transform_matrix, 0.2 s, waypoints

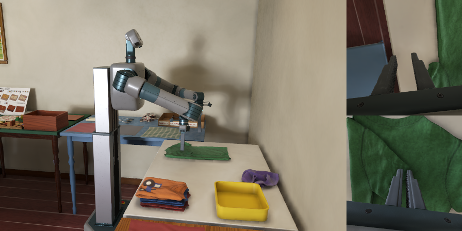R 402 41 804, -1 -21 -98, 0 98 -21, 8. L 514 277 872, 7 -18 -98, -2 -98 18, 32. Base. Camera 540 -1867 1472, -10 97 -22, 99 11 2
right matrix: -1.000 -0.003 -0.006 0.402 -0.002 0.977 -0.215 0.041 0.006 -0.215 -0.977 0.804; gripper: 0.008
left matrix: 0.997 -0.021 0.069 0.514 -0.008 -0.983 -0.182 0.277 0.072 0.181 -0.981 0.872; gripper: 0.032
base: 0.000 0.000 0.000

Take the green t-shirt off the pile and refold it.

right matrix: -1.000 0.001 0.012 0.410 -0.002 0.979 -0.202 0.060 -0.012 -0.202 -0.979 0.816; gripper: 0.009
left matrix: 0.999 -0.016 0.039 0.464 -0.011 -0.990 -0.138 0.285 0.040 0.137 -0.990 0.871
